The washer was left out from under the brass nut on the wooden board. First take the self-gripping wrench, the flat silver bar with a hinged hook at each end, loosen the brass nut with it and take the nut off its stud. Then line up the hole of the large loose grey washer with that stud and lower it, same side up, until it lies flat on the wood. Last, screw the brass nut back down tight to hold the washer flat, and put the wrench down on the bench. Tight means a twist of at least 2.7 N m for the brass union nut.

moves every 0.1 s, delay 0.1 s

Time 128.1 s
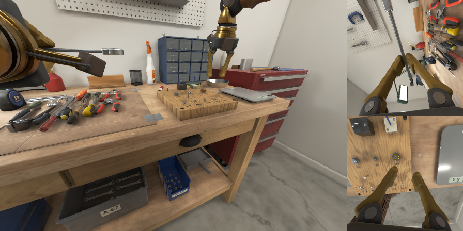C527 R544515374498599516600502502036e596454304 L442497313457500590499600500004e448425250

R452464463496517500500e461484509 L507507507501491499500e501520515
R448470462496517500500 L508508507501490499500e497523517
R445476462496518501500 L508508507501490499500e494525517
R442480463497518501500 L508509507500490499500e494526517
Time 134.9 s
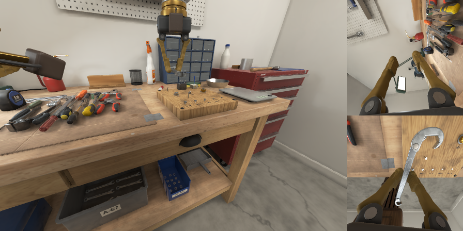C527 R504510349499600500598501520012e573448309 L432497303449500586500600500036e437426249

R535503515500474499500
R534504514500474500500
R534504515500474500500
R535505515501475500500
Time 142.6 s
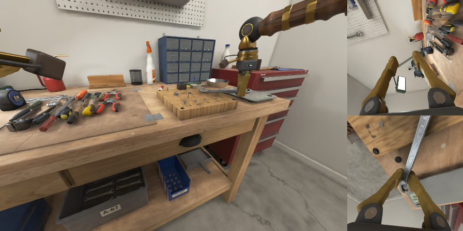C527 R571534366509600498525500597008e607465300 L432497303449500586500600500036e437426249

R503498493
hold
R503499496
hold
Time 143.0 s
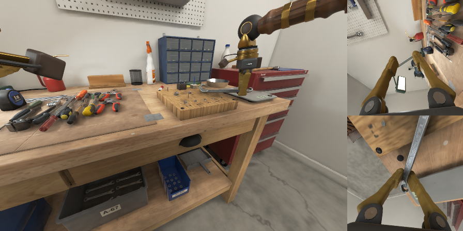C527 R572533365512599497528500596008e607465300 L432497303449500586500600500036e437426249

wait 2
R499500498501500502500
R496501499501500504500
R493503499502500506500
R493505499502500506500
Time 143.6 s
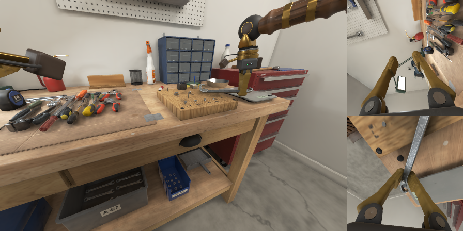C527 R571533365510600498528500596008e608465300 L432497303449500586500600500036e437426250

R495507498502500506500
R498507498501500506505
R499506498501500505500
R500504499501500504500
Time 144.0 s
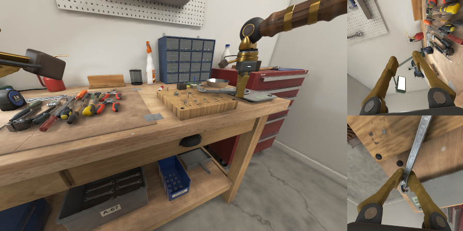C527 R569536365503600499528500596011e609467299 L432497303449500586500600500036e437426249

R500502499
R501501499
hold
R501499499500500500511
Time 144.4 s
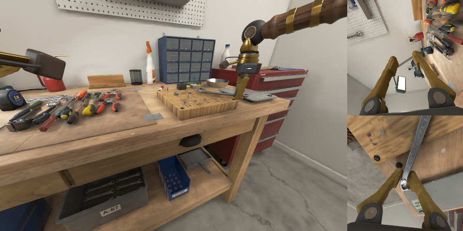C527 R569537366500600500527500596013e610467299 L432497303449500586500600500036e437426249

hold
R501499498
hold
hold
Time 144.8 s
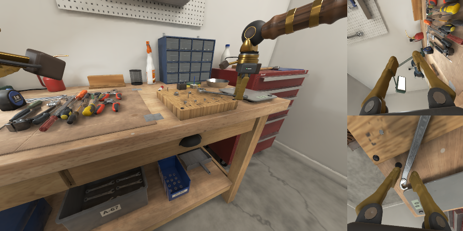C527 R569537366500600500527500596024e610467299 L432497303449500586500600500036e437426249

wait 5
R494497500501501501496
R487495501501502502500
R483494502501503502500
R484495502500502502500e476505516
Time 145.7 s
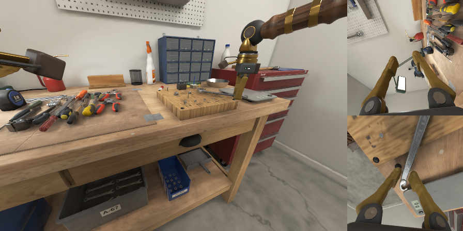C527 R567537366499600501528500596020e609467299 L432497303449500586500600500036e437426250

R489497500e479506514
R495498499500501501500e482506512
Re483503511
hold
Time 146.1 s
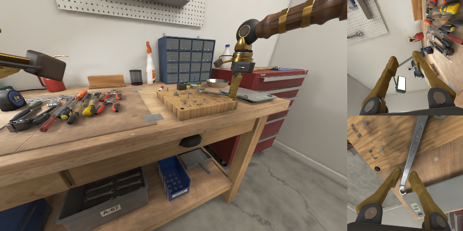C527 R563536367497600501530500595020e607468301 L432497303449500586500600500036e437426250

hold
hold
R501499498500500500480
hold
hold
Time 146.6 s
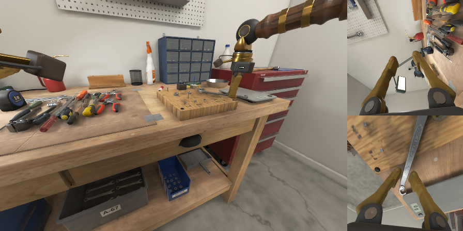C527 R563536367497600501530500595018e607468301 L432497303449500586500600500036e437426250

hold
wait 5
R501497498500499498500
R501495498499499497500
R503493499499497495500
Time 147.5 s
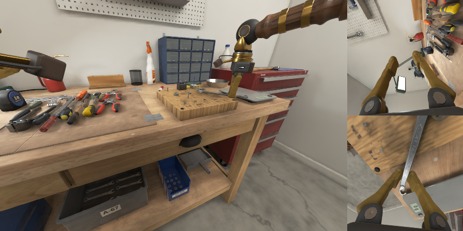C527 R563536367498600501530500595012e607468301 L432497303449500586500600500036e437426250

R504492499498496494500
R506493498
R506495496499498497500
R506497495500500498500
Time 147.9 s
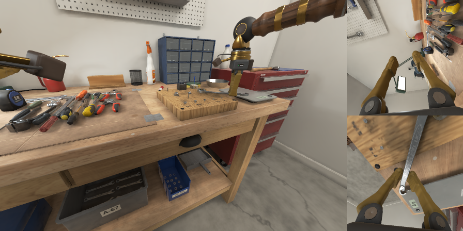C527 R563534368503600499527500596012e605466302 L432497303449500586500600500036e437426250

R505498494500502499500
R503498493500503500500
R501498493500503500500
R501499494500503500500
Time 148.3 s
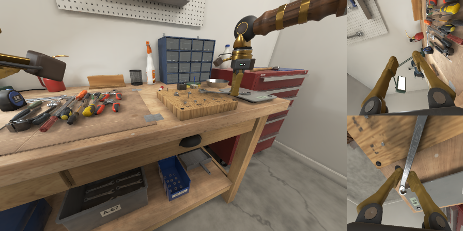C527 R565534367504600499529500596012e606466301 L432497303449500586500600500036e437426250

hold
hold
hold
hold
R501498494500502500500
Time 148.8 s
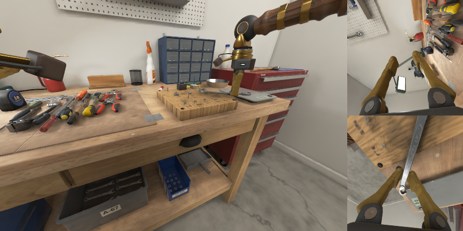C527 R564534366504600499531499595012e606466301 L432497303449500586500600500036e437426250

R501498492500504500500
R499498490499505500500
R498499488499506500500
R497499486499508500500
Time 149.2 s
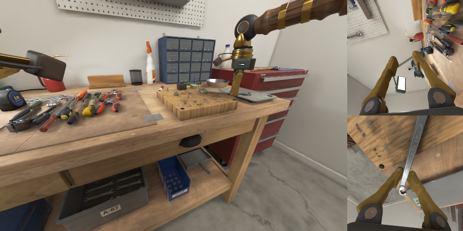C527 R564534365504600499534499594012e607466301 L432497303449500586500600500036e437426250

R496499485499509500500
R495499484499509500500
R494499484499508500500
R495499486499506500500
